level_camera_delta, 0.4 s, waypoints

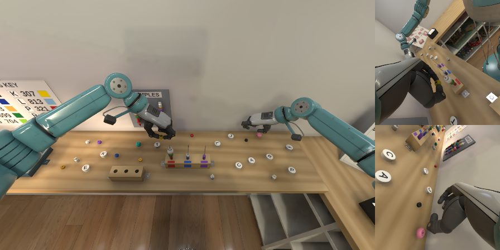R 298 488 456, 6 95 30, -94 -5 33, 19, tips 17 23 106, 17 70 108, 6 44 74. L -91 404 336, 0 100 0, -99 0 11, 3, tips 18 -33 106, 18 -59 108, 6 -44 63. Base. Head 0 45. Camera 548, 0 71 71, 100 0 0

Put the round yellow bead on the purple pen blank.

R550527520506483493501t500500500i500500500m500500500 L625498484500523500498t500496498i501506497m500500500 B500500500
